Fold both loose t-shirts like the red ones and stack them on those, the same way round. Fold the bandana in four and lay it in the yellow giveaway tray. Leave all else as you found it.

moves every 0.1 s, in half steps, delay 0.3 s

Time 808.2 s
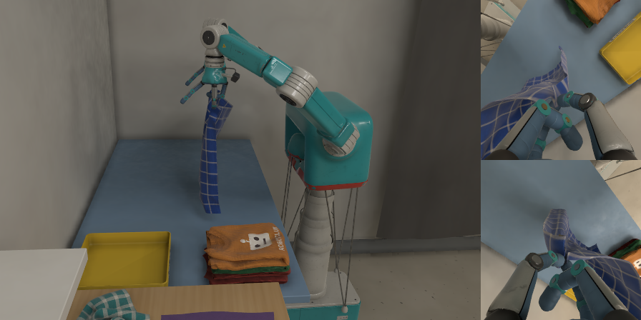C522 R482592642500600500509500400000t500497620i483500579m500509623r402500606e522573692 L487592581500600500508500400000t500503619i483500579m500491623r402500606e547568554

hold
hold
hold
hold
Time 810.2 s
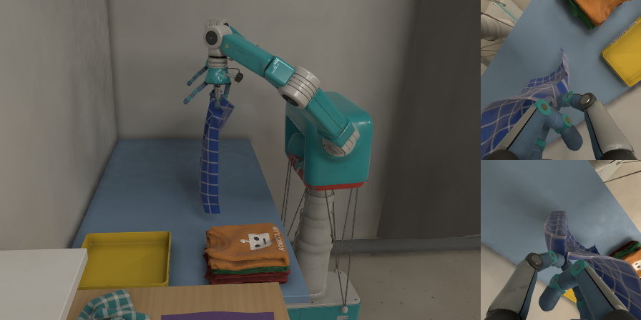C522 R486592644500600500511500401000t500497620i483500579m500509623r402500606e519570701 L492592582500600500510500401000t500503619i483500579m500491623r402500606e551568550

R557498531500488500500 L587496520500490500500
R559498531499490498500e499486554 L587496520500488500500
R557500531499490498500 L587498520500488500500
R555500530500490500500 L583496519502490499500
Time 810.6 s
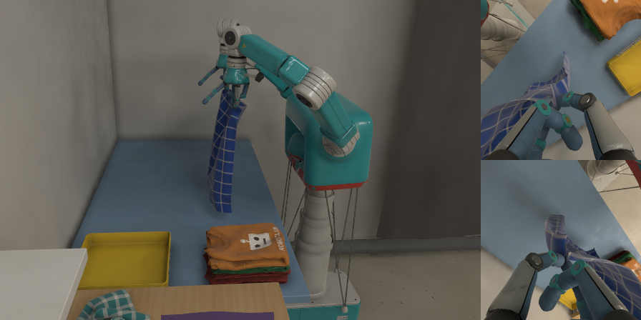C522 R496592650499600500518500402000t500497620i483500579m500509623r402500606e517567714 L508592585500600500517500402000t500503619i483500579m500491623r402500606e562566543

R550500528500490500500 L576496518502490499500
R544498526500490500500 L568498514499490498500e536496488
R538498520499492498500 L558498512499492498500e531496492
R532498516499494498500 L547496512e523498493
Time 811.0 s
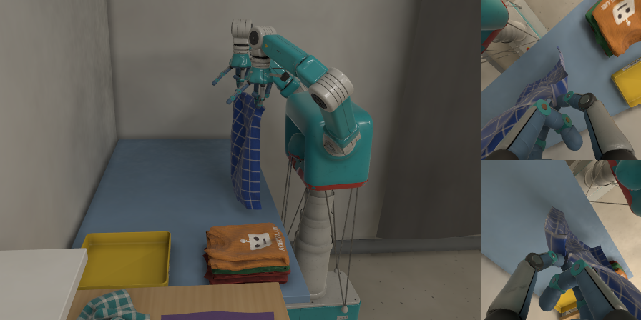C522 R508593656499600500526500403000t500497620i483500579m500509623r402500606e517565724 L526592589499600500526500403000t500503619i483500579m500491623r402500606e571566538

R518498508 L526496505500498500500
R505498502502500499500 L509498501
hold
hold
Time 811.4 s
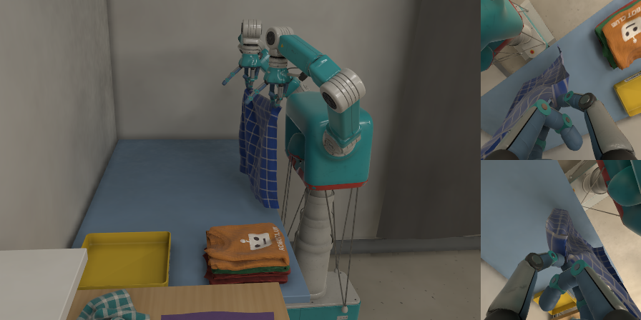C522 R516593660500600499531499405000t500497620i483500579m500509623r402500606e518564728 L538592592500600500530500405000t500503619i483500579m500491623r402500606e576565537

hold
hold
hold
hold
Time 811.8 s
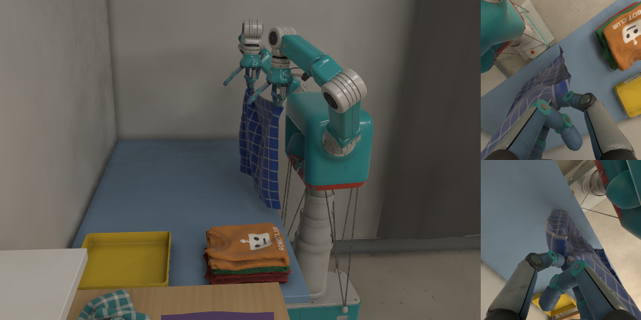C522 R515593660500600500531500405000t500497620i483500579m500509623r402500606e518564728 L538592592500600500531500405000t500503619i483500579m500491623r402500606e577566537

hold
hold
hold
hold
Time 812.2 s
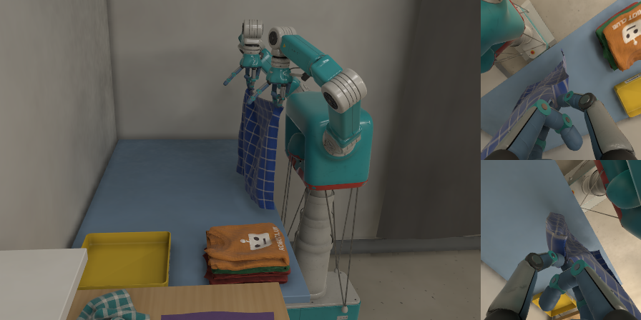C522 R515593660500600500531500405000t500497620i483500579m500509623r402500606e518564728 L538592592500600500531500405000t500503619i483500579m500491623r402500606e577566537

hold
hold
hold
hold
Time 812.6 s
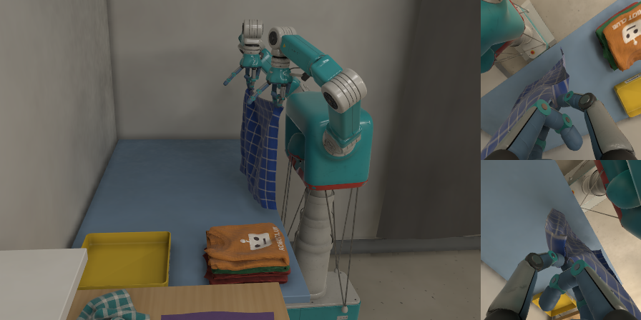C522 R516593660500600500531500405000t500497620i483500579m500509623r402500606e518564728 L538592592500600500531500405000t500503619i483500579m500491623r402500606e576566537

hold
hold
hold
hold
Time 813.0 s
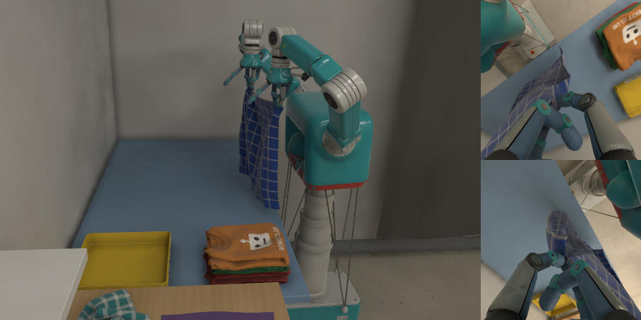C522 R516593660500600500531500405000t500497620i483500579m500509623r402500606e518564728 L538592592500600500531500405000t500503619i483500579m500491623r402500606e576566537

hold
hold
hold
hold
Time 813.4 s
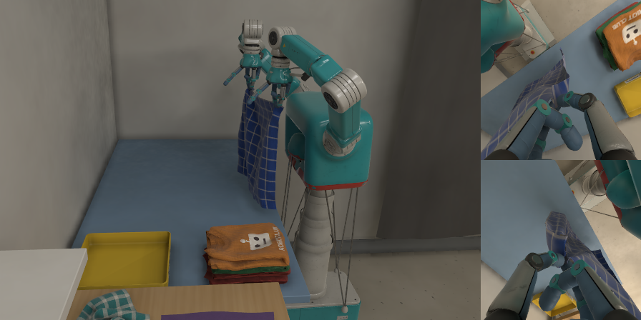C522 R516593660500600500531500405000t500497620i483500579m500509623r402500606e518564728 L538592592500600500531500405000t500503619i483500579m500491623r402500606e576566537

hold
hold
hold
hold
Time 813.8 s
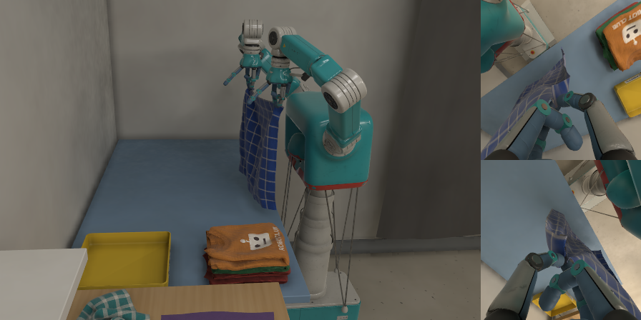C522 R515593660500600500531500405000t500497620i483500579m500509623r402500606e518564728 L538592592500600500531500405000t500503619i483500579m500491623r402500606e576566537

hold
hold
hold
hold
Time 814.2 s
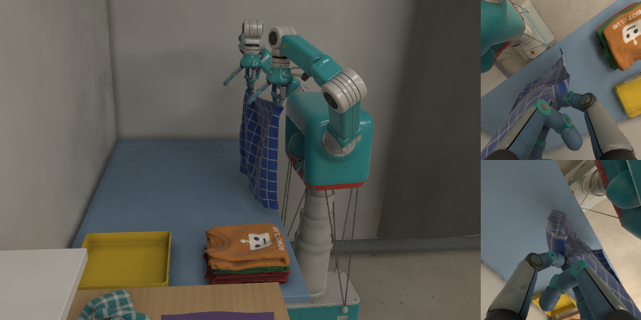C522 R515593660500600500531500405000t500497620i483500579m500509623r402500606e518564728 L538592592500600500531500405000t500503619i483500579m500491623r402500606e576566537

hold
hold
hold
hold
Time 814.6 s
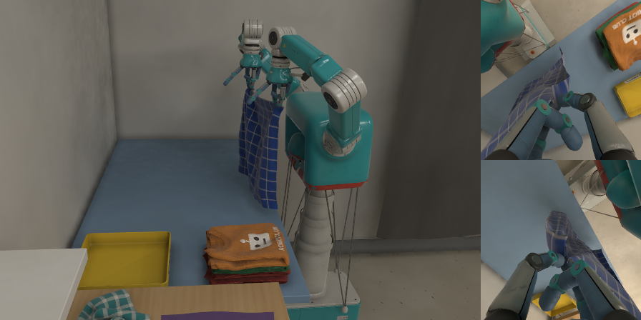C522 R515593660500600500531500405000t500497620i483500579m500509623r402500606e518564728 L538592592500600500531500405000t500503619i483500579m500491623r402500606e576566537

hold
hold
hold
R490506497 L490504497
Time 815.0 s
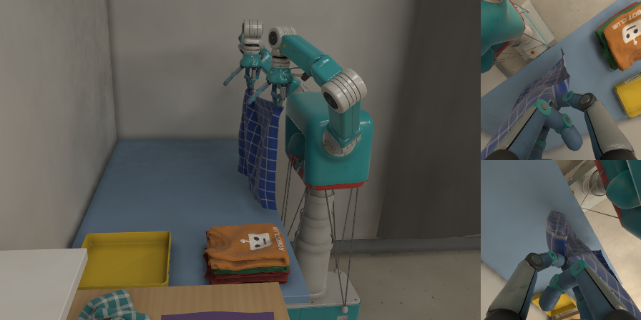C522 R515593660500600500531500405000t500497620i483500579m500509623r402500606e518564728 L538592592500600500531500405000t500503619i483500579m500491623r402500606e576566537

R481514495 L480512493
R473520491 L470520490
R470522490 L469522491
R468524489499500503500 L468526489
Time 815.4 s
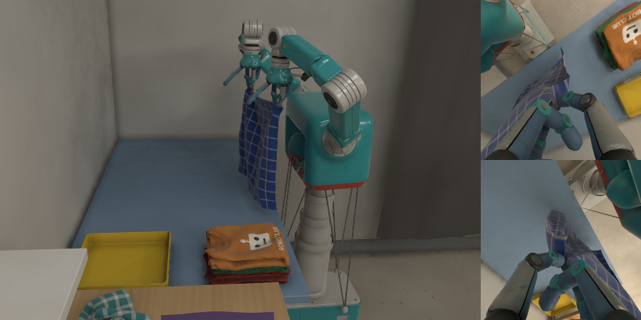C522 R515594660500600500531500405000t500497620i483500579m500509623r402500606e517564728 L537593591500600500531500405000t500503619i483500579m500491623r402500606e576566537

R465528488e490514491 L465528488
R460530486499500503500e490514491 L461532487501498502500
R458534486500500504500 L460534486500498504500
R457536484498500507500 L457536484498500505500
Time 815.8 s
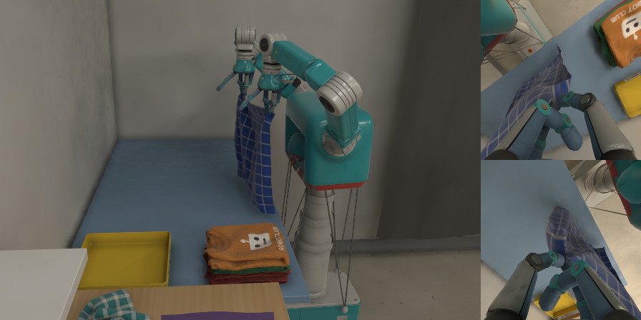C522 R507600657500600500531500405000t500497620i483500579m500509623r402500606e514569726 L529599589500600500531500405000t500503619i483500579m500491623r402500606e572569536

R454538486498500507500 L455540483498502505500e487510499
R450540483498500505500 L451542485498500507500
R449542484497500508500 L450542483497500508500
R448542482497500508500 L448544482497500508500
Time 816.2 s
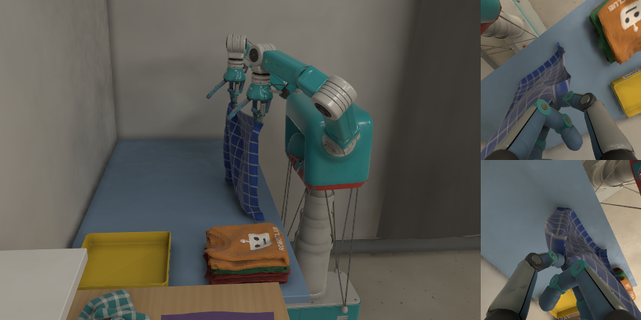C522 R499607655497600499531500405000t500497620i483500579m500509623r402500606e511572724 L521606586498600499531500405000t500503619i483500579m500491623r402500606e569571535

R446542482497500510500 L446544482497500510500
R445544481497500510500e489522483 L445544481497500510500
R445544481497500510500e489524483 L445544481497500510500
R443544481495500510500e486528482 L445544481495500510500
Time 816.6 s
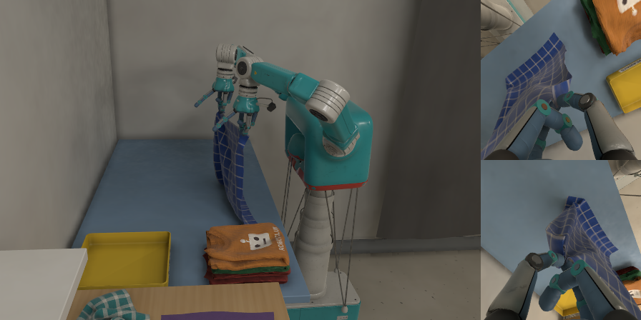C522 R487617651492600498531500405000t500497620i483500579m500509623r402500606e508578721 L509616582493600498531500405000t500503619i483500579m500491623r402500606e565573535

R443544481495500510500e488528481 L443544481495500510500
R443544481497500510500 L445544481498500511500
R445542481497500510500 L447544480498500511500
R448542482497500510500 L448542482497500510500
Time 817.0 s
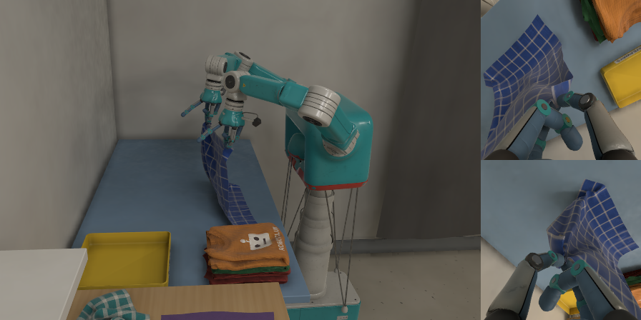C522 R473628646485599495531500405000t500497620i483500579m500509623r402500606e505585716 L495627578485599495531500405000t500503619i483500579m500491623r402500606e558578536

R448540482495500510500 L449542484495500510500e474512510
R450538483495500510500 L451540485495500510500
R453536484497500510500 L453536484497500510500
R456536485497500510500 L455536483497500510500
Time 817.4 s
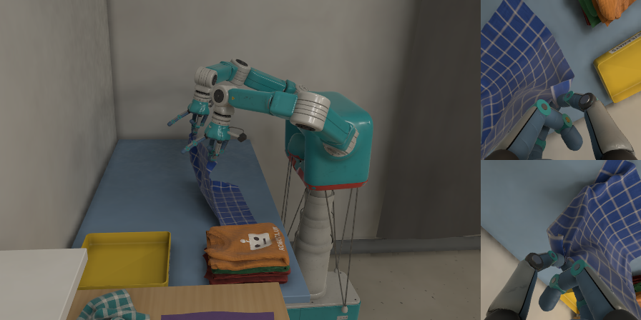C522 R462637643479598494531501405000t500497620i483500579m500509623r402500606e503590712 L484636574479598494531500405000t500503619i483500579m500491623r402500606e554581536

R457534484497500508500 L457534484497500508500
R461530487497500508500 L463530487497500508500
R463528489497500508500 L465528488498500507500
R468524489498500507500 L468524489498500507500
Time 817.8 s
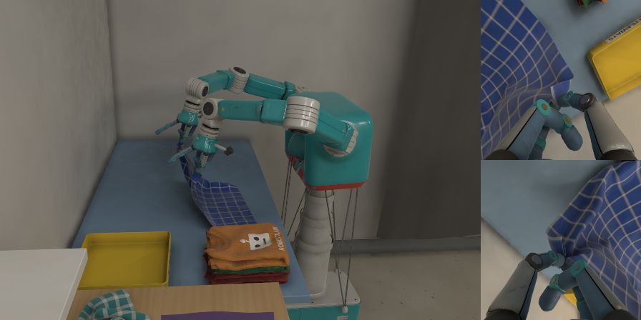C522 R451646639472596491531500405000t500497620i483500579m500509623r402500606e502598706 L473645570472596491531500405000t500503619i483500579m500491623r402500606e549585538

R470522488498500507500 L470524490498500507500
R473520491498500507500 L473520491498500507500
R478516493498500505500 L478516493498500505500
R488508496 L489506498
